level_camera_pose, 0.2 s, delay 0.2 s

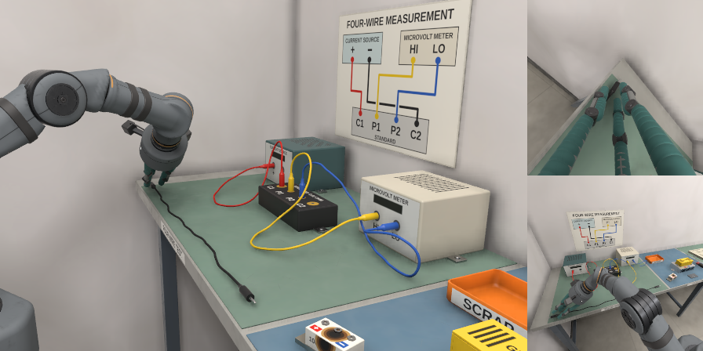R -278 300 1171, -32 62 71, -26 -78 57, 26. Base. Camera 333, 0 24 97, 100 0 0
R431575543468562571474422557026 B500500500

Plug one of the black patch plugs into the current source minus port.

R430577546467562571474422557026
